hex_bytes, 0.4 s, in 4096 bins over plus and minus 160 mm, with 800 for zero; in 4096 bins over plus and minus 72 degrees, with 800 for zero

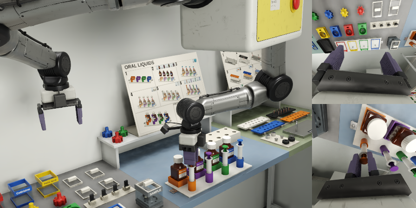R 92 516 1082, -1 100 0, 38 1 93, 19. L -299 327 985, 0 100 0, 93 0 37, 94. Base. Camera 1486, -1 28 96, 100 5 0

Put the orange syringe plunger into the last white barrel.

800800800800800800A7E800800800800800800000800800800
